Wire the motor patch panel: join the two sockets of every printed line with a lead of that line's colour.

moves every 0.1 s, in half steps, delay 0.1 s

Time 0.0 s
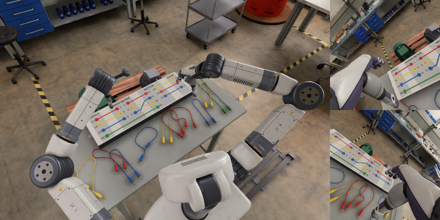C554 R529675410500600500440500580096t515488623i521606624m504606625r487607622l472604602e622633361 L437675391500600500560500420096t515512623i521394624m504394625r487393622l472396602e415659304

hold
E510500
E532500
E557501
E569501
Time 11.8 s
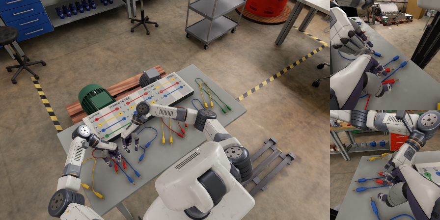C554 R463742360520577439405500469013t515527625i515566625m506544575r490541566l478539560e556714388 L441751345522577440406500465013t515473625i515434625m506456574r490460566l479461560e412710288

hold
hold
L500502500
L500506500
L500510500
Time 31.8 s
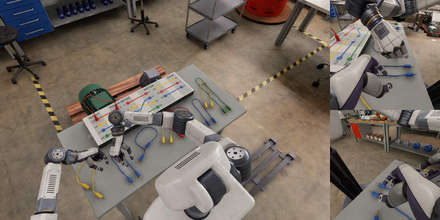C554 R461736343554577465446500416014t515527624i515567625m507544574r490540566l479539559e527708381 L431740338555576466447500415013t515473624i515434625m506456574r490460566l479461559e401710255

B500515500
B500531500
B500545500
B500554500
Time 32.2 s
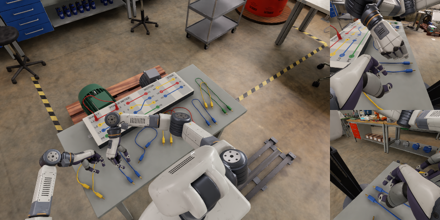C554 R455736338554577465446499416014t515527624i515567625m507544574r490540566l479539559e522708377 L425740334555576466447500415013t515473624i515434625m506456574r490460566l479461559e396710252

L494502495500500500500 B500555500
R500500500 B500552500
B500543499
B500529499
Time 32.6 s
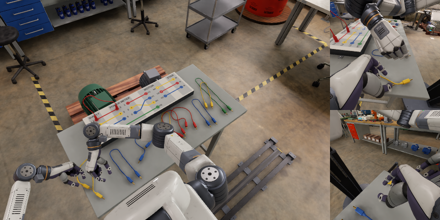C554 R435736323554577465446500416014t515527624i515567625m507544574r490540566l479539559e503708363 L405740319555576466447500415013t515473624i515434625m506456574r490460566l479461559e377710237

B500514500
hold
hold
hold
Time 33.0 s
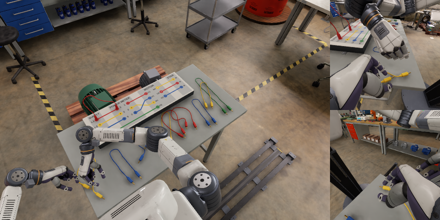C554 R430736320554577466446500416014t515527624i515567625m507544574r490540566l479539559e496708358 L400740315555576466447500415013t515473624i515434625m506456574r490460566l479461559e370710233

hold
hold
hold
hold
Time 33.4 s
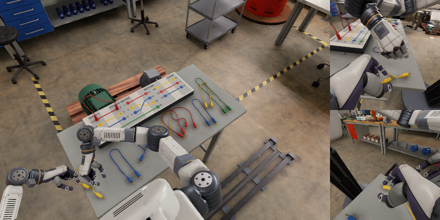C554 R431736320554577465446500416014t515527624i515567625m507544574r490540566l479539559e497708359 L401740316555576466447500415013t515473624i515434625m506456574r490460566l479461559e371710233

hold
hold
L505516504500496500500
L511534508500490500500
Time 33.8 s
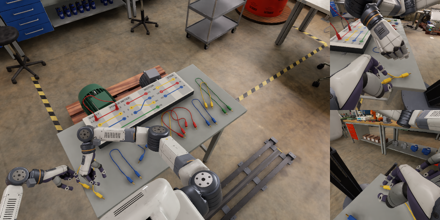C554 R431736320554577465446500416014t515527624i515567625m507544574r490540566l479539559e496708359 L401740316555576466447500415013t515473624i515434625m506456574r490460566l479461559e371710233

L520552513500486500500
L524564515500484500500
L519560512500488500500
L511546506502492501500
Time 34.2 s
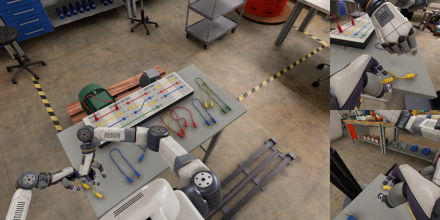C554 R431736320554577465446500416014t515527624i515567625m507544574r490540566l479539559e496708359 L405752319558576471456500410013t515473624i515434625m506456574r490460566l479461559e373714231

L507530500
L504516501
hold
hold
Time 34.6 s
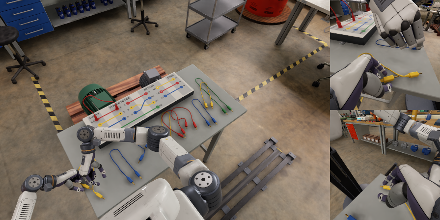C554 R431736320554577465446500416014t515527624i515567625m507544574r490540566l479539559e496708359 L407758320558577473458500409013t515473624i515434625m506456574r490460566l479461559e375717231

Lt500496500i500504500
Lt500498500i500502500
Lt500491498i501509498m500500499r500500499l500500499
Lt501483495i502517494m500500497r500500497l500500497
Lt502478493i503521492
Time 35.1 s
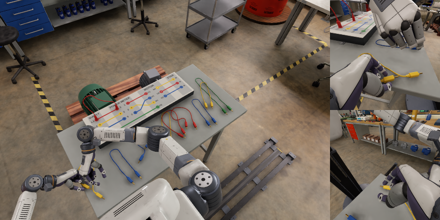C554 R431736320554577465446500416014t515527624i515567625m507544574r490540566l479539559e496708359 L407758320558577473458500409008t515470624i516438625m506456574r490460566l479461559e375717231

Lt501483494i502512495m500500497r500500497l501500497
L502498501t502481493i502513495m500500497r500500497l501499498
L500488500t502480493m500500497l501499498
R498502499 L495476494t502480493i503516493m500500497r500500497l500500498
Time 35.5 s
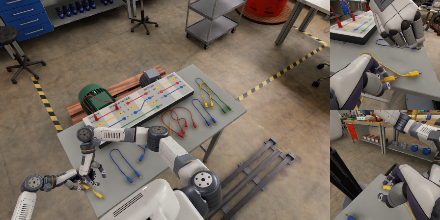C554 R431736320554577465446500416014t515527624i515567625m507544574r490540566l479539559e496708359 L406758319558577473458500409002t515466623i516444623m507456570r490460562l479460556e375717231

R487516490500498500500 L477466473t502479493i503519492m500500497l500500498
R472534481 L460462450i504520491m500500497r500499497l500500498
R457548473500496500500 L448464436e482464444
R454552471500496500500 L448470436t503479492m500500497r500499498l500499498
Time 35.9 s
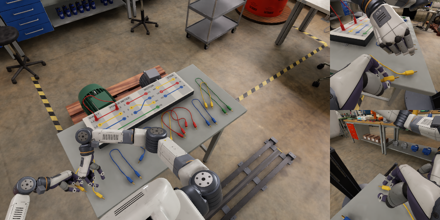C554 R428740319554577466447500415014t515527624i515567625m507544574r490540566l479539559e493709356 L402751314558577473458500409001t515465623i516443624m507456566r490460559l479460553e372714225

R470536480 L462480457
R488516493e486494492 L483492480
R497504500e495490504 L496496495m500499499r499499499l500499499
hold
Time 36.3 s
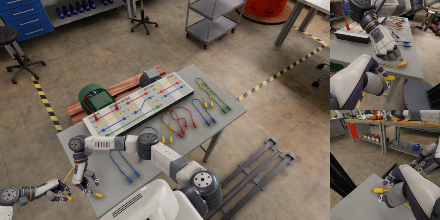C554 R422748314555576467448500414014t515527624i515567625m507544574r490540566l479539559e486709350 L394747304558577474458501409001t515465623i516443624m507456563r490459557l478459551e370709217

hold
R500500500
R500500500500498500500 L497500500
R500500500500494500500 L489500494
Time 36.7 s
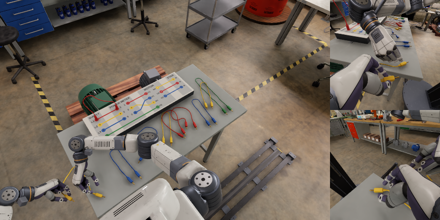C554 R422748314555577467448500414014t515527624i515567625m507544574r490540566l479539559e486708350 L394747304558577473458500409001t515465623i516443624m507455563r490458556l478458551e370708217

R497498498500488500500e476482492 L482500487
R492496494501478498500 L477500481
R489494494501472498500e450462470 L478500483
R490496493500474500500e454464471 L486500489
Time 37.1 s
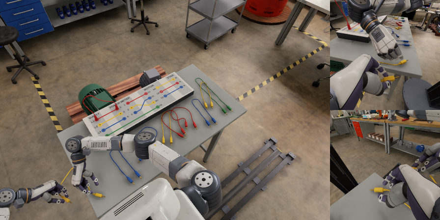C554 R421748314557577470454500411014t515527624i515567625m507544574r490540566l479539559e481705348 L391746302558577473458500409001t515465623i516443624m507455563r490458556l478458551e370708215

R494496498502480501500e468474476
R497498500500488500500
R500498500500496500500e491488496
L500502500
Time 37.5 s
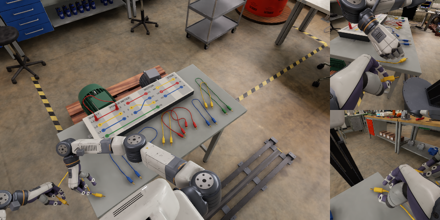C554 R420747314562577481471500404014t515527624i515567625m507544574r490540566l479539559e473699342 L389746300558577473458500409001t515465623i516443624m507455563r490458556l478458551e370707214

hold
hold
hold
R506514492500494503500
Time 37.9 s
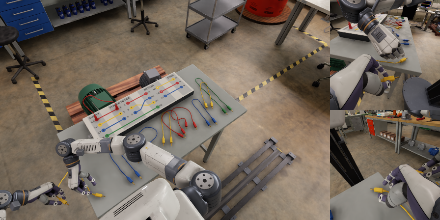C554 R420747314562577482471500404014t515527624i515567625m507544574r490540566l479539559e473698343 L389747300558577473458500409001t515465623i516443624m507455563r490458556l478458551e370707214

R513528482501486506500
R518540479501484506500
R517544480501484506500
R512538487501490506500
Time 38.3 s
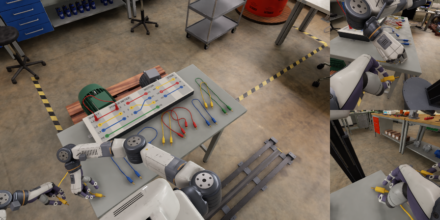C554 R423753310560579488480500402014t515527624i515567625m507544574r490540566l479539559e474701342 L389747300558577473458500409001t515465623i516443624m507455563r490458556l478458551e370707214

R506524495
hold
R502504501
R500502500t500505500i500494500
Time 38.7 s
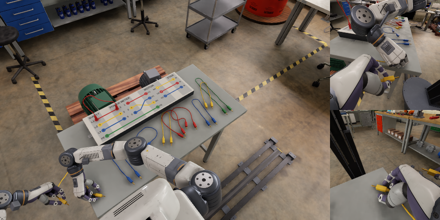C554 R424758309559580490483500401013t515527624i515567625m507544574r490540566l479539559e475704341 L389747300558577473458500409001t515465623i516443624m507455563r490458556l478458551e370707214

Rt500502500i500496500
Rt500511498i501489497m500500498r500500498l500500499
Rt501520494i503480493m500500497r500500497l500500497
R500498500t502524491i504478490m500500497
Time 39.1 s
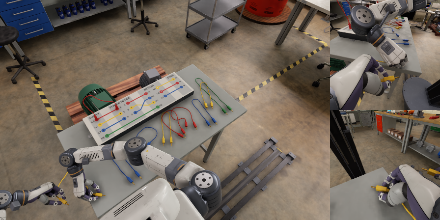C554 R424758309559580490483500401003t516533623i516559624m507544573r490540565l479539559e475704341 L389747300558577473458500409001t515465623i516443624m507455563r490458556l478458551e370707214

R500486500t501513495i502487495m500500497r500500497l501501497
R502472501t500507498i501494498m500500497r500500497
R505454504m500500497l501501498
R508444506m500500497r500500497l500500498e509466532 Lt504479492r500499500
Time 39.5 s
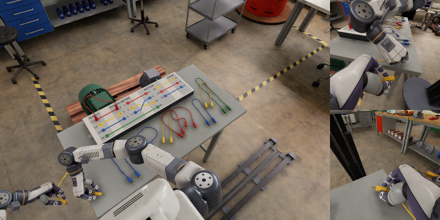C554 R424754309559580490483500401002t516534623i516558624m507544569r490540561l479540555e475703342 L389747300558577473458500409001t515465623i516443624m507455563r490458556l478458551e370707214

R508460506t501508498i501492498m500500497l500500498e505466526
R503482502e502480511
Rm500500497r500501498l500501498e498490503
hold
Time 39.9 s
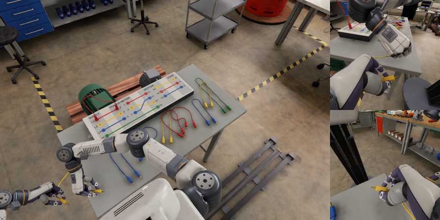C554 R425746310559580490483500401002t515534623i516558625m507544566r490540559l479540553e477698347 L389747300558577473458500409002t516465623i516443624m507455563r490457556l478458551e370707214

Rt501509497i501491497m500500497
R502500501m500501498r499501499l500501499
hold
Lt503481493i503518493
Rt501509498r500501499 Lt503484494i503515494
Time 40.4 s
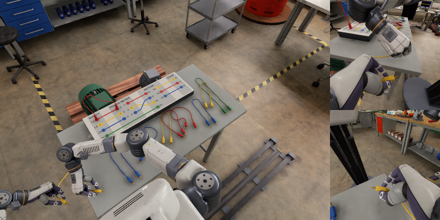C554 R425746310559580490483500401002t516534623i516558625m507545563r490541557l478542551e477697347 L389747300558577473458500409002t516465623i516443624m507455563r490457556l478458551e370707214

Lt503486495i502513495
Lt502488496i501512496
Lt502489497i501511496
Lt501490497i502510497
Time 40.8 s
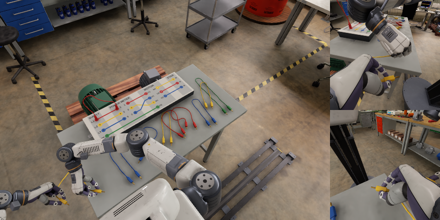C554 R425746310559580490483500401003t515534624i516558625m507545563r490542556l478542551e477697347 L389747300558577473458500409002t516466624i516443624m507455563r490457556l478458551e370707214

Li502510496
L502498501t501491497
R501492508502502504500 L505492506502500504500
R506484519506504509500 L512484511507502510500i501509497
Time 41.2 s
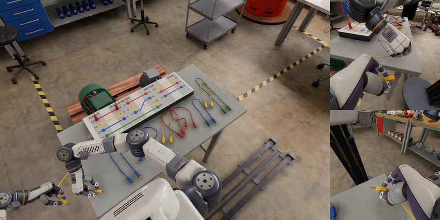C554 R425746310559580490483500401003t515534624i516558625m507545563r490542556l478542551e477697347 L389746300558577473458500409002t517466624i517443624m507455563r490457556l478458551e370707214

R513470537511508518500 L522470521514506515500
R516460549514512525500 L529458531519508522500
R518454556516514529500 L534450535521508526500
R519452559517514530500 L535448536524508528500
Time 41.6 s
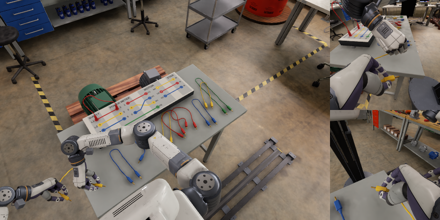C554 R427741317548587493477505403003t515534624i516558625m507545563r490542556l478542551e485693357 L392741305548585479455504411003t517466624i516442624m507455563r490457556l478458551e369706215

R519452559517514530500 L535450536524508528500
R519452559517514530500 L535452536524508528500
R517454560517514530500e579464541 L534454538523508527500
R518458563517514530500e578464536 L533456542523508527500t500491498i502510497
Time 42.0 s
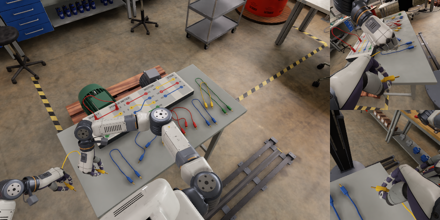C554 R430731331527596501465511407003t515534624i516558625m507545563r490542556l478542551e502686369 L399731313528596492448509415003t517466624i516442624m507455563r490457556l478458551e368703218

R520468567516514529500 L533468552523508527500e495492546
R523478577517514530500 L533478567524508528500
R522492584517514530500 L528490580523508527500t501490497i501510496
R525500591517514530500 L526498589524508528500
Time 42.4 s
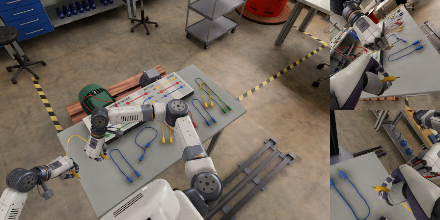C554 R434724346505599513453513413003t515534624i516558625m507545563r490542556l478542551e519680376 L406723325508599508441511420003t516467624i517443625m507455563r490457556l478458551e367702228

R525504593516514532500 L526504592523508529500
R525504593518514533500 L526504592524508528500
R525504591517514530500 L526504592524508528500
R525504591517516530500e575510493 L525504593524508528500
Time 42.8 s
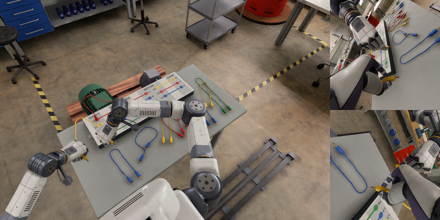C554 R438724366483595526441511420003t515534624i516558625m507545563r490542556l478542551e538683377 L411723346488596525433511426003t516467624i516443624m507455563r490457556l478458551e370704245

R523504589519516532500e573512489 L524504592524508528500
R523506589519514532500e567512487 L522506591524508528500
R524506592517514530500t502511497r500501500 L524506592524508528500
R524506592517514530500t502510497i501492497 L524506592524508528500
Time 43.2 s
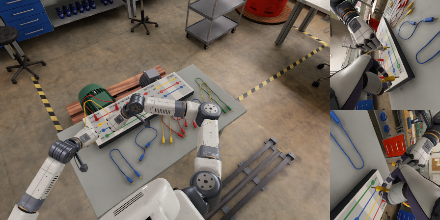C554 R442724387466585541430507429003t515534624i516558625m507545563r490542556l478542551e554686375 L415724367471586542427509432003t516467624i516443624m507455563r490457556l478458551e377706261

R519508589517514530500t502509497 L520510590523508527500
R511514586517514528500t502512496i502489496 L513518587521508526500
R497526578515512524500t501510497i502490497 L496528579519506522500
R481538566513508520500t501512496i502487496 L483540567517504518500
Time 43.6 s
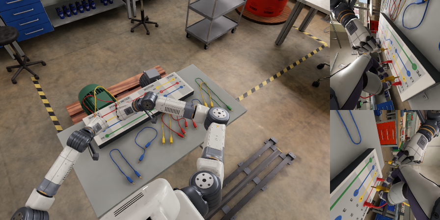C554 R446725404455572553423500436002t516535624i516558625m507545563r490543556l478542551e562690372 L419724385460573556422505438003t516467624i516443624m507455563r490457556l478458551e385707274

R472548551509506514500t501515495i502485495 L473550553510502513500
R473548537506504509500t502517494i503482493 L471550539507502508500
R482536521t502520492i504480491 L478540523
R491522508t501513496i502487495 L490526510502500501500
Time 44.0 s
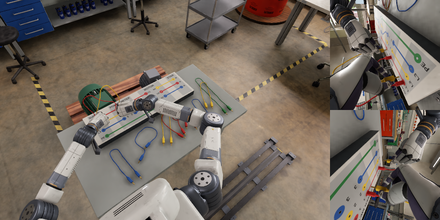C554 R441734419450561561420494440002t517535624i516558625m507545563r490543556l478542551e557699371 L415733400453561564420501440003t516467624i516443624m507455563r490457556l478458551e391709279

R496508502t500508498i499492497r500501499 L496510502
Rt501508497i497491496
R500500500t502509497i501492497
Ri501492497
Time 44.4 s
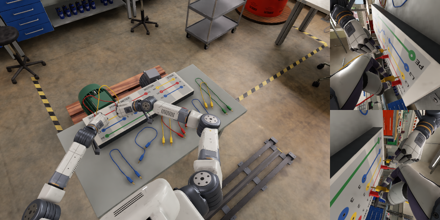C554 R440737420449560562420494440002t516534624i516558625m507545563r490543556l478542551e555701371 L414737401453560565420501441003t516467624i516443624m507455563r490457556l478458551e392710279

hold
hold
hold
hold
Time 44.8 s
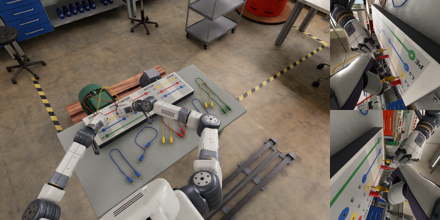C554 R440738420449560562420494440002t517534624i516558625m507545563r490544556l478542551e555701371 L414737401453560565420501440003t516467624i516443624m507455563r490457556l478458551e392710279

Lt500490497
hold
R500502500 L500504500498500499500
R500504503 L500506500
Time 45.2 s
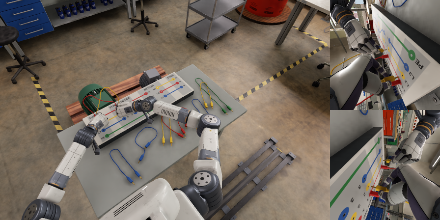C554 R440738420450560562420494440002t517534624i516558625m507545563r490544556l478542551e555701371 L414737401453560564420501440003t516467624i516443624m507455563r490457556l478458551e392710279

R500506503503500500500 L500508500497500498500
R500508503 L500510500
R500510500e499496502 L500510500498500499500
R500510500 L501512498
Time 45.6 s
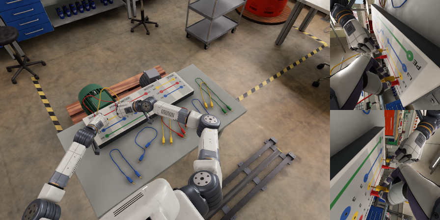C554 R440739421450560563420495440002t517534624i516558625m507545563r490544556l478542551e555702371 L413739401454562563420501440003t515467624i516443624m507455563r490457556l478458551e392710279

R502510501 L500510500
R501510498 L500510500
R500506500
hold
